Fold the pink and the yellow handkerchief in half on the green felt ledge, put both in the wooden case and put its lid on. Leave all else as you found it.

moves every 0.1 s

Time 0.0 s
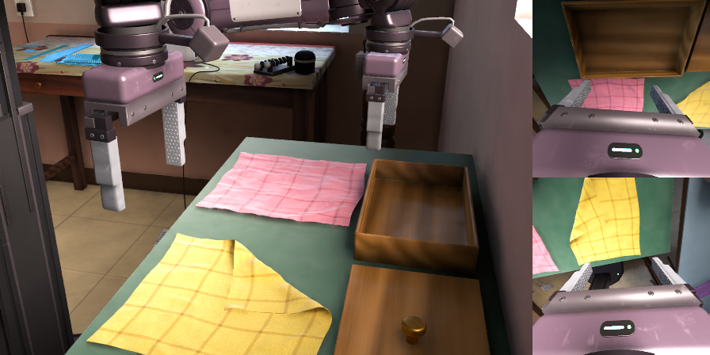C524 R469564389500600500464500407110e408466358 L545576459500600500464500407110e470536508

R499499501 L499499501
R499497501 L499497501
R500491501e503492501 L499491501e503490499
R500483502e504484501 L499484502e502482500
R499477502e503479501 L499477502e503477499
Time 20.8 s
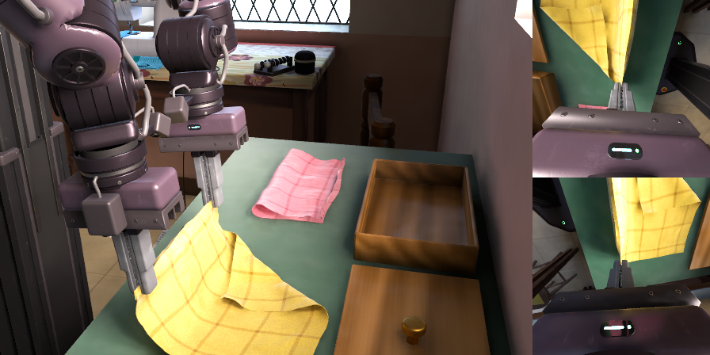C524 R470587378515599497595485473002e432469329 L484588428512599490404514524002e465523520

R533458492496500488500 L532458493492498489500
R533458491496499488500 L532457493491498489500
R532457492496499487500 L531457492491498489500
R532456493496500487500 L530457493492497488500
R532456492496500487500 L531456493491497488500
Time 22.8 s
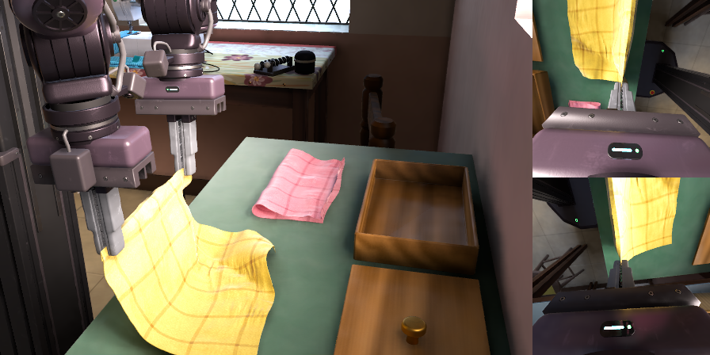C524 R458580381504600499597496475002e426463328 L471580431500599485403504524002e451523525

R483512505502500506500e509506502 L483513506503501505500
R492506503501500503500e504504501 L492506504501501503500
hold
R499499501 L499499501500500500500
hold
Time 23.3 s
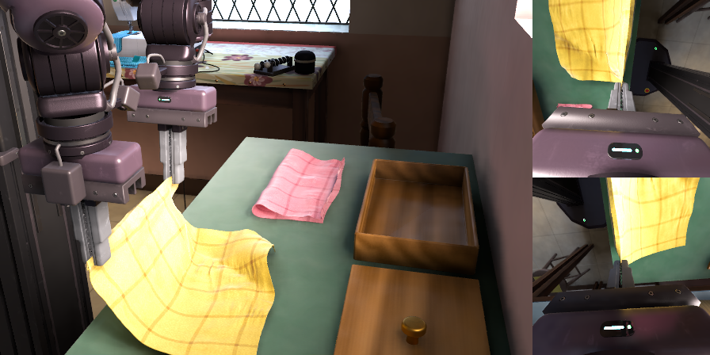C524 R455583381500600501597500475002e428464328 L468583432497599487403500525002e447524524

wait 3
L500500502
hold
L500500502
hold
hold
R495497502 L495497503
R491494503 L491494504
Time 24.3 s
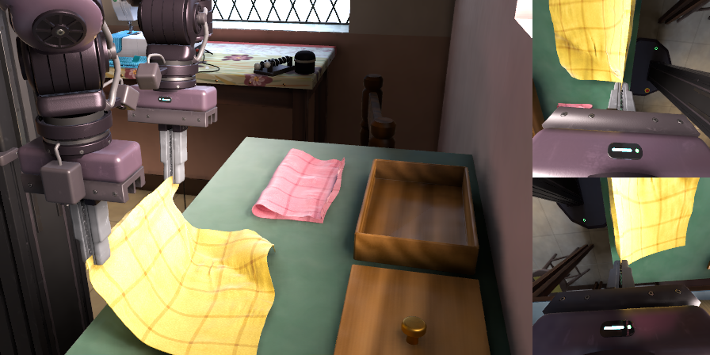C524 R455582382500600501597500475002e427464328 L468582432497599487403500525002e447523525

R486491504 L485492505
R482490505 L482490506
R484492505 L485492506
R489494503 L489494504
R494496502
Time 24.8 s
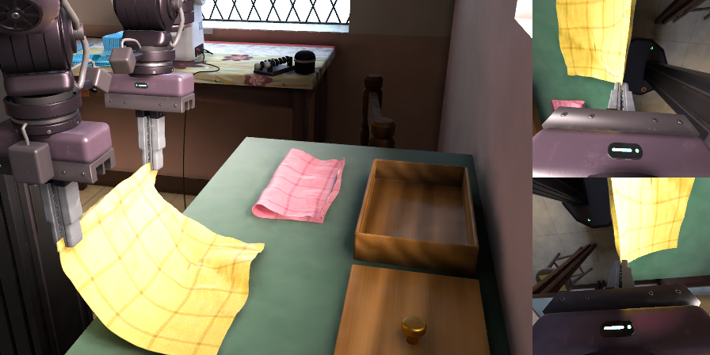C524 R447578384501600501597500475002e420461328 L460578434497599487403500525002e447523529

L499499502
hold
hold
hold
hold
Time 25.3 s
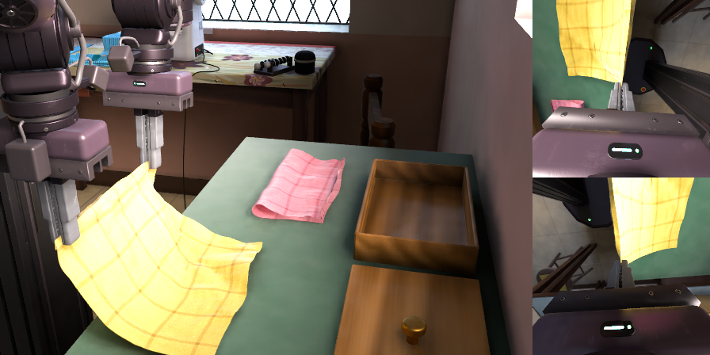C524 R447578384500600501597500475002e420461328 L460578434497599487403500525002e447522529

R507504498 L506504499
R516510496 L515510497
R528516493499499500500 L527516494500499500500
R537521491 L536521492
R539523491500499501500 L538523492500499500500
